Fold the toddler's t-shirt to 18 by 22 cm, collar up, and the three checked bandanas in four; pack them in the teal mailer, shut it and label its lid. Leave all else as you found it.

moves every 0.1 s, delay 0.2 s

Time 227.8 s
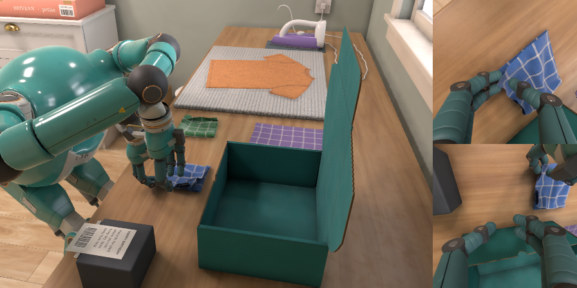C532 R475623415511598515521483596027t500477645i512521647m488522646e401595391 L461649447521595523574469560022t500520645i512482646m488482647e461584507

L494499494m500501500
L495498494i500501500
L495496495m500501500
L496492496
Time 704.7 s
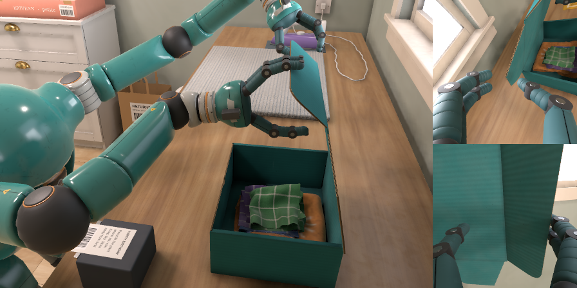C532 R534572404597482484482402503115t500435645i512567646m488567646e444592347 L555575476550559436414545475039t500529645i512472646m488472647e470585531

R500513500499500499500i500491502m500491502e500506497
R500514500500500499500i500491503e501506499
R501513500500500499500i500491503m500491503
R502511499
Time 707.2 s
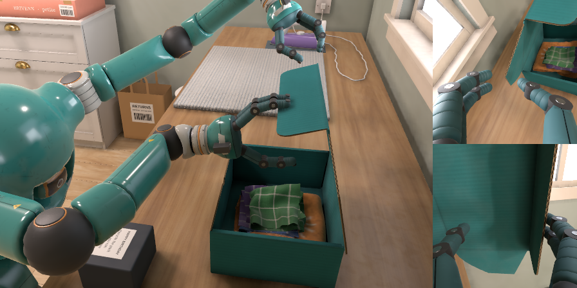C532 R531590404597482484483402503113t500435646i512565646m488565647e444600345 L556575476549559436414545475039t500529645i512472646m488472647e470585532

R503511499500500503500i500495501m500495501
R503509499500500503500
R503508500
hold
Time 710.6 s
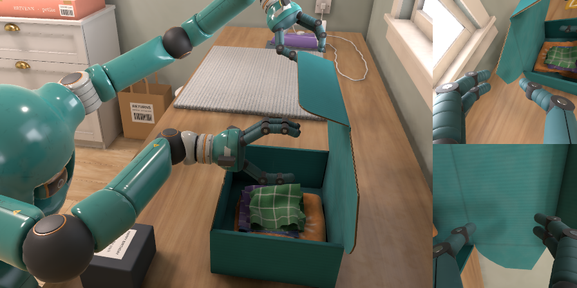C532 R532599401599500484500400500086t500447646i512550646m488550647e442600341 L556575475552558437416547474045t500532645i512470647m488470647e469587534

R488489480501500509500t500507500i500488500m500488500 L500503499499498497500
R493488478502500508500t500509500i500490500m500490500 L500502498
R496487476502500508500t500509500i500495500m500495500 L500502498500499498500
R497486475501500508500t500509500i500496500m500496500 L500502498500499498500
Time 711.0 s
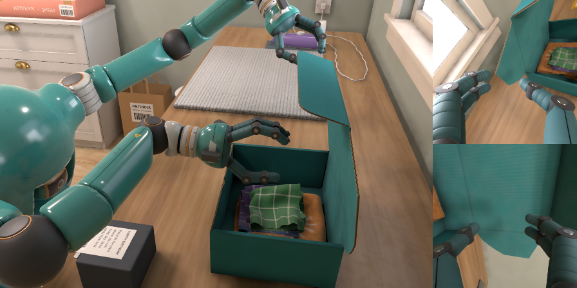C532 R526594393598512484512401499066t500453646i512536647m488536647e435594334 L556576474556555437418550471045t500532645i512470647m488469647e468589536

R498485474501500508500t500501500i500499500m500499500e483486487 L500502499499499498500
R499485474501500508500t500509499i500491499m500491499 L500502499499499498500
R500486474501500507500t500505500i500499500m500499500 L500502499499499498500
R501488474501500507500t500505500 L501503499500499498500
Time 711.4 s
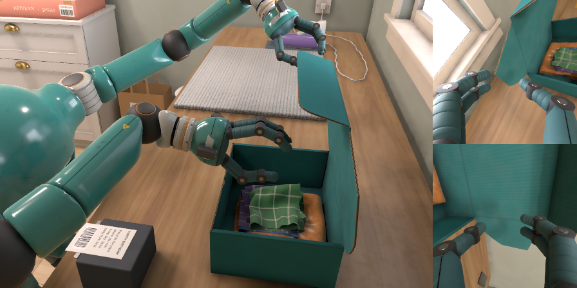C532 R524588382596524484523403496053t500461646i512532647m488532647e428589328 L556577474558552438420552470045t500532645i512470647m488469647e467590539

R501488474504499507500t500502500 L501501499500499498500
R500489475508498506500 L500501499499499498500
R501490476511498504500 L499502499
R503491474513497503500 L500502499500499498500
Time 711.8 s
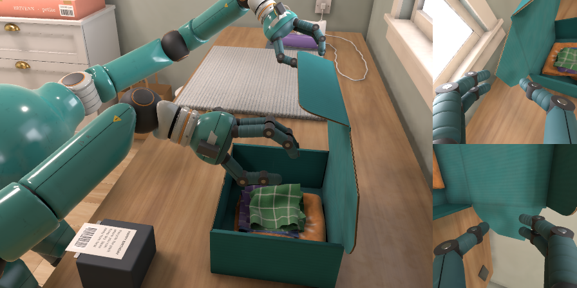C532 R524583371593534487534406492046t500467645i512530647m488530647e422587324 L556578473561550438422554468045t500532645i512470647m488469647e467591540

R504491474514496502500e485501489 L500501498500499498500
R504491474515496502500e486502490 L500501499499499498500
R505492477515496502500e490502493 L500502499
R506494479514496503500 L500502499500499498500
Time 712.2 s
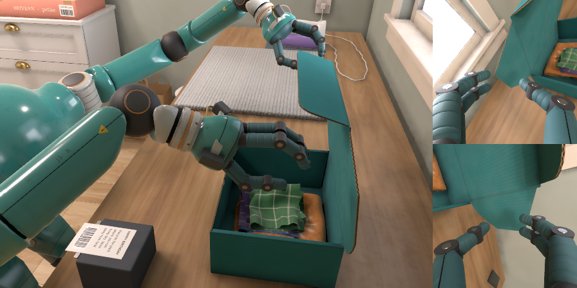C532 R525579360592540499539411476046t500467645i512531647m488531647e416587319 L556578473563548439424556467045t500532645i512470647m488469647e466592542

R507495482514496503500 L501502498500499498500
R509497486515497502500 L500502499499499498500
R510500489514497502500 L500502499499499498500
R511501491514496503500 L500502498499498497500
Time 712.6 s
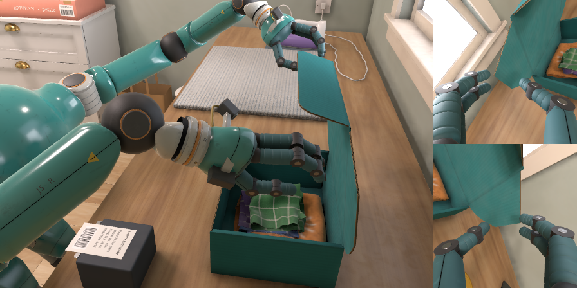C532 R528577352590542514544420460046t500467645i512531647m488531647e415589318 L556579472565546439426558465045t500532645i512470647m488469647e465593543

R512503493514496503500 L500503498499498497500
R512504495512496503500 L501504498499499497500
R510504496510497502500 L501503498500499498500
R508504497507498502500 L500501499500499498500
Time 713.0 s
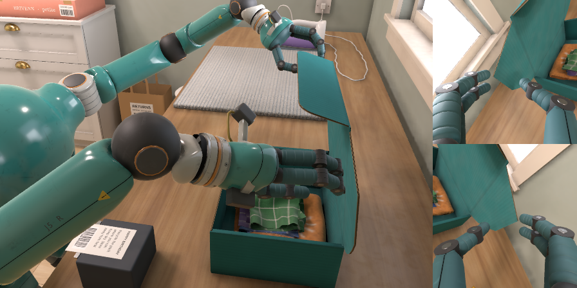C532 R533577348587541528550432446046t500467645i512531647m488531647e420592320 L556580471568542440430560462045t500532645i512469647m488469647e464594545

R505502498504499501500
hold
hold
R501501500 L501501498
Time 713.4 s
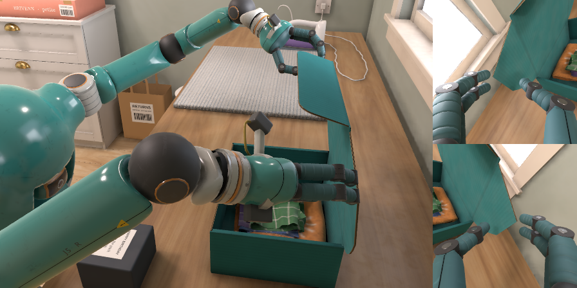C532 R536578348585540534553438442046t500467645i512531647m488531647e422593321 L556581471570540441432562462045t500532645i512469647m488469647e464594545

R503502501 L503502497
R506503502 L505503496
R507504503 L506504495
R508504504 L507504494
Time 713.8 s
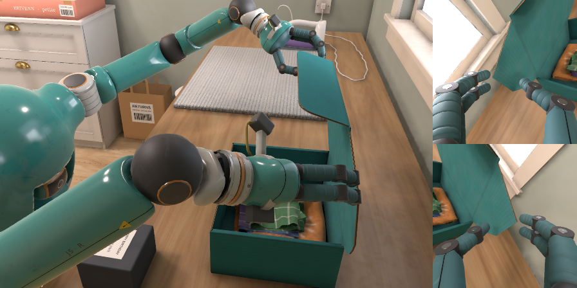C532 R537579348585540534553438442046t500467645i512531647m488531647e423593322 L557581470570540441431562462045t500532645i512469647m488469647e465595544

R509504504 L507504494
R509504503 L507504494
R509504503 L508504494
R509504503 L508504494
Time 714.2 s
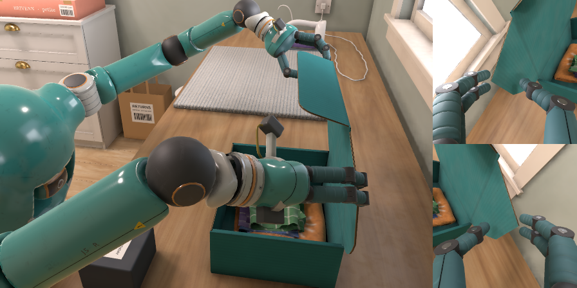C532 R540581349585541534553438442046t500467645i512531647m488531647e426594324 L560583468570540441431562462045t500532645i512469647m488469647e467595542

R508504503 L506504494
R506503503 L504503496
R504502502 L503502498
L502501499
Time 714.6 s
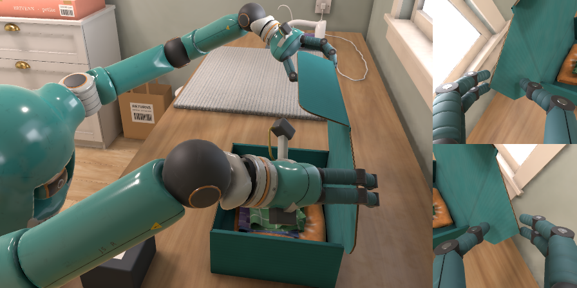C532 R544582351585540534553438442046t500467645i512531647m488531647e429595326 L563585465570540441431562462045t500532645i512469647m488469647e469596539

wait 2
Rt500504500i500496500m500496500 Lt500496500i500504500m500504500
Rt500505500i500495500m500495500 Lt500495500i500505500m500505500
Rt500505500i500495500m500495500 Lt500495500i500505500m500505500
Rt500505500i500495500m500495500 Lt500495500i500505500m500505500
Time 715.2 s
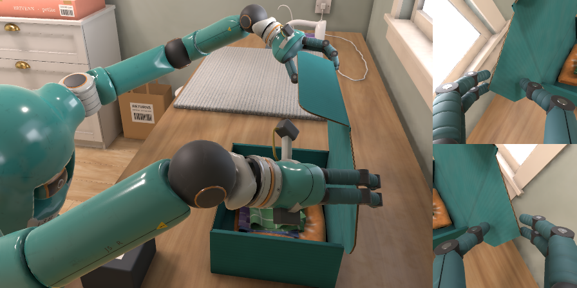C532 R545583351585540534553438442043t500469645i512529647m488529647e429595327 L564585465570540441432562462042t500530645i512471647m488471647e469596539

Rt500505500i500495500m500495500 Lt500495500i500505500m500505500
Rt500505500i500495500m500495500 Lt500495500i500505500m500505500
Rt500505500i500495500m500495500 Lt500495500i500505500m500505500
Rt500505500i500495500m500495500 Lt500495500i500505500m500505500
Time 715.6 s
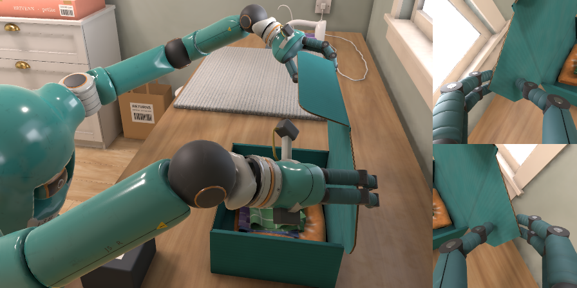C532 R545583351585540534553438442030t500475645i512523646m488523647e429595326 L564585465570540441432562462030t500524645i512477646m488477647e469596539

Rt500505500i500495500m500495500 Lt500495500i500505500m500505500
Rt500505500i500495500m500495500 Lt500495500i500505500m500505500
Rt500505500i500495500m500495500 Lt500495500i500505500m500505500
Rt500505500i500495500m500495500 Lt500495500i500505500m500505500
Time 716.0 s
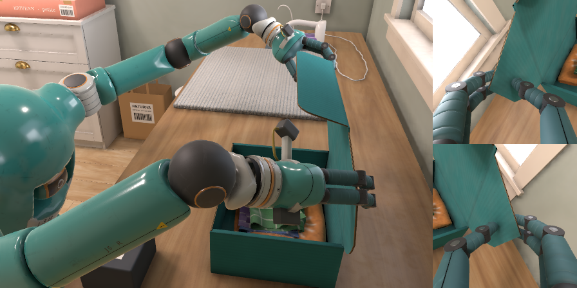C532 R545583351585540534553438442019t500481645i512517647m488517647e429595326 L564585465570540441432562462018t500518645i512483647m488483647e469596539

Rt500505500i500495500m500495500 Lt500495500i500505500m500505500
Rt500505500i500495500m500495500 Lt500495500i500505500m500506500
Rt500499500i500495500m500495500 Lt500498500i500505500m500506500
Rt500501500i500499500m500499500 Lt500497498i500503498m500503498
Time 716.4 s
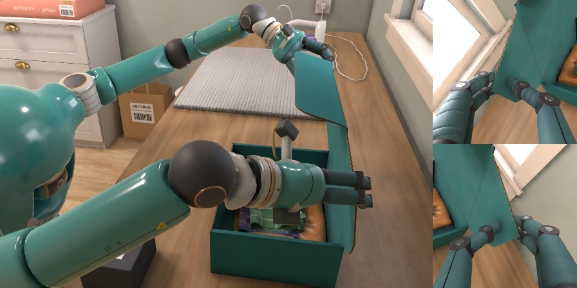C532 R545583351585540534553438442007t500487646i512511647m488511647e429595326 L564585465570540441432562462006t500512646i512488647m488488647e469596539

Rt500507497i500496498m500495498 Lt500491495i500507496m500507496
Rt500514494i500492496m500492496 Lt500485492i500511494m500510494
Rt500517492i500489495m500488495 Lt500485493m500511495
Ri500489495m500489495
Ri500488495m500488495
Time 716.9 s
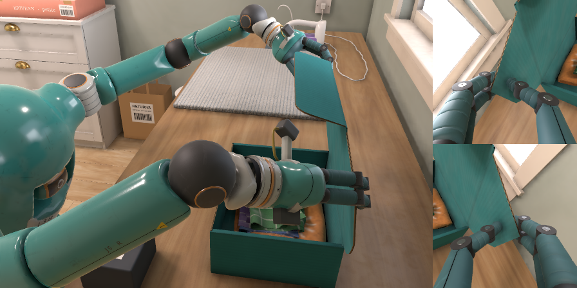C532 R545583351585541534553438442003t500489645i512510646m488510646e429595327 L564585465569540440431562462003t500510644i512490646m488491646e469596539

Rt500513494
hold
hold
hold
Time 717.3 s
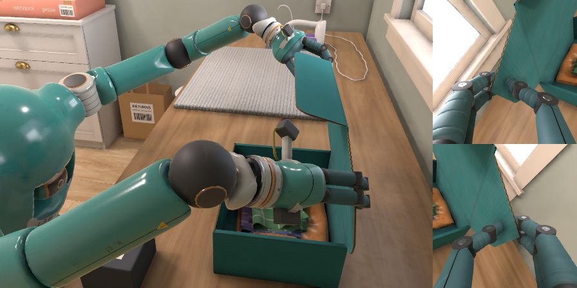C532 R545583351585541534553438442001t500490644i512509646m488509646e429595327 L564585465569540440431562462002t500509644i512490646m488491646e469596539

hold
L500500500
R499500500500501500500 L499500500499499500500
R498500500501502500500 L499500500499498500500
R498500500501503499500 L498500501500497500500
R498500500501504499500 L497500500500496500500
R497500501500504500500 L497500500499496500500
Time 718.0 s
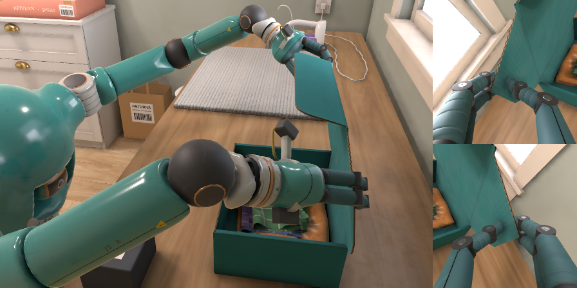C532 R544583351585541533552439441001t500490644i512509646m488509646e428595326 L563585465570540441432561460002t500509644i512490646m488490646e469596539

R497500501500504500500 L498500501499496500500
R498500501 L498500501500497499500
R498500500500502500500 L498500500500497499500
R499500500500502500500
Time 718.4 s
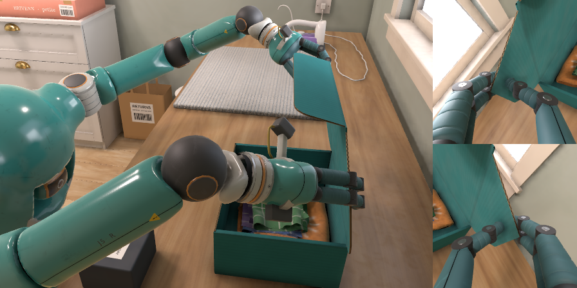C532 R543583352587540529549439438001t500490644i512509646m488509646e426594324 L562585465573540445434561456002t500509644i512490646m488490646e468596540

Re497495499
hold
hold
Lt500488495m500512495
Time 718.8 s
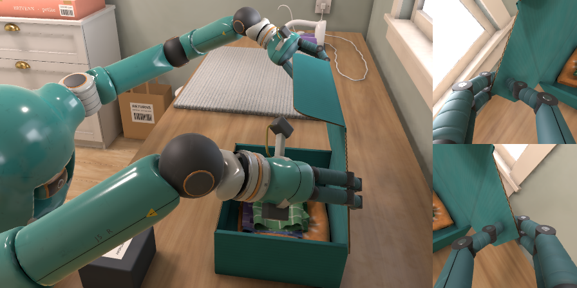C532 R543583352587540527548439437001t500490644i512509646m488509646e426593324 L562585465574540446435561455002t500509644i512490646m488490646e468595541

hold
R499500500500501499500 L499500500500499500500
R498500500500502499500 L498500500500498500500
R497500501500504499500t500512495m500488494 L497500500500496499500
R496500502499506499500 L496501500500494498500
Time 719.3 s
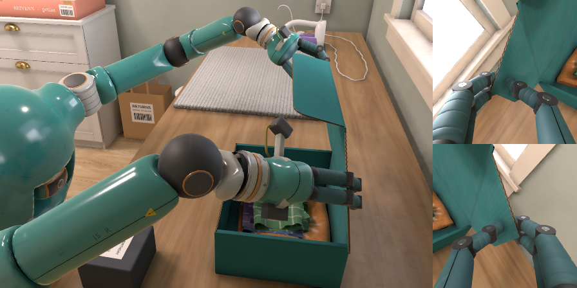C532 R543583352588540526547439437001t500490644i512509646m488509647e425593323 L562586465575540447435561455002t500509644i512490646m488490646e468595541

R495501502498506498500 L495501500501493498500
R494501503498507498500 L495501500501493498500
R494502503499507498500 L495501499501493498500e497494502
R495501503499507498500 L494501500501492498500e498495501
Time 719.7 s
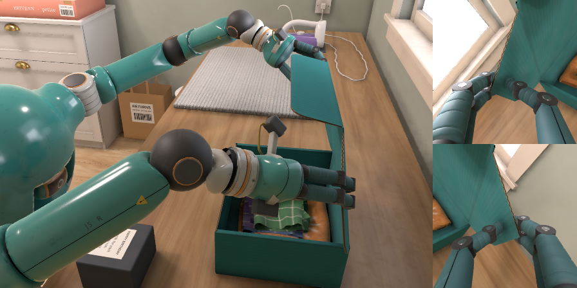C532 R541584352591539518540436434002t500490644i512509646m488509647e422592322 L560586465580538454441563450002t500509644i512490646m488490647e467595542

R495501503500507499500 L494501499500492499500
R496501504501507500500 L495501499499493500500
R496500504501508500500 L495500498498493501500t500489495i500511496m500514493
R495500504502508501500 L494501498499492501500
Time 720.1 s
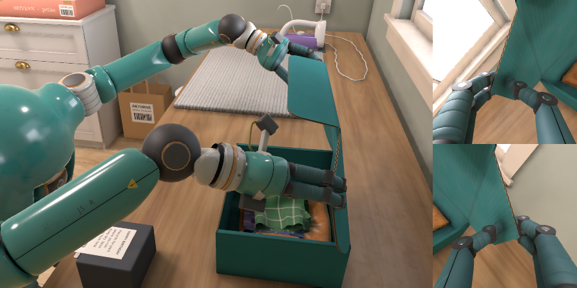C532 R539584353592537509532436430002t500490644i512509646m488510647e421591321 L557586465585537462447564444002t500509644i512490646m488489647e466593542

R495501504502507501500i500488494m500486493 L494501497499492501500
R496501504501507500500 L495501497499492501500
R496501505501508500500 L495501497499492501500
R495500506502508501500 L494501497498493501500
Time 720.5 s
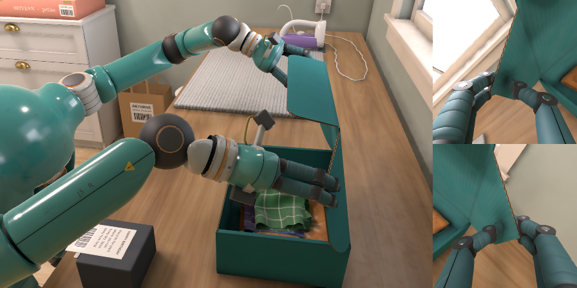C532 R537585354592538500525439425001t500491644i512509646m488510647e421591321 L555587464588538471452561437002t500509644i512490646m488489647e467593540

R495500506502507501500 L494501497498493501500
R496500505503506501500 L494500497498493502500
R496500505503506502500 L495501496498494503500
R496500506504506503500 L495501496497495504500
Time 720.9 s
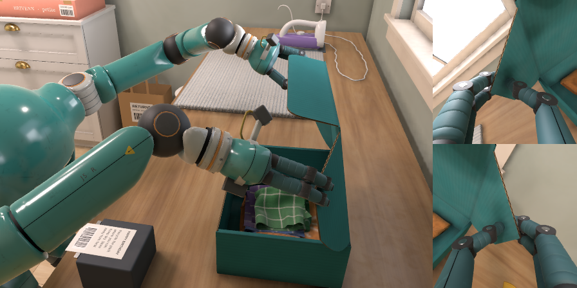C532 R535585356591540492518442421001t500491644i512509646m488510647e423590323 L553587463589540479458558431001t500508644i512490646m488490647e469592538

R496500507504505503500 L494501496497495505500
R496500507504505503500 L494500496497495504500
R496500507504505503500e504493506 L494500495497495504500
R496500507504504503500 L495501495497495504500
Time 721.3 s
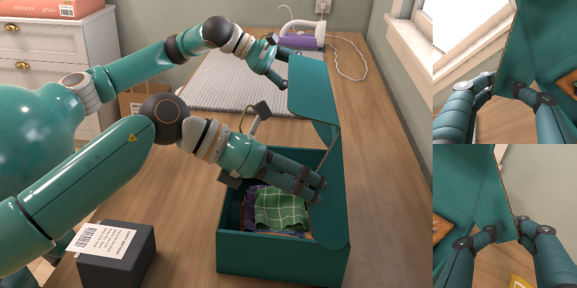C532 R533585358589544487514448416001t500491644i512508646m488509646e425589325 L550587462588544484460553425001t500508644i512491646m488490646e470591535

R497500506503503503500t500510496i500489495 L496501496498496503500
R498501504502503502500 L497501496498498503500
R499500503 L498500497499499502500
hold
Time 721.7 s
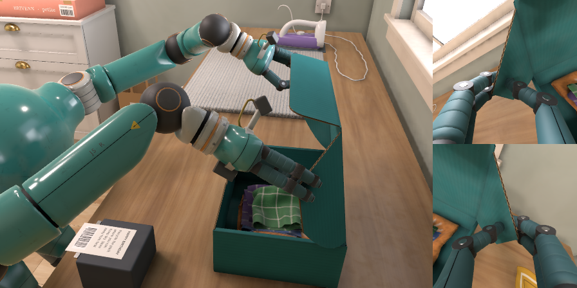C532 R531586360586548484511452413001t500491644i512508645m488509646e426587327 L549588461587548487462548421000t500508644i512491646m488491646e471590532

hold
R499500502501500501500 L499500498499500501500
R499500503502501501500 L498500497498499501500
R498500505503503501500 L497500497498498502500
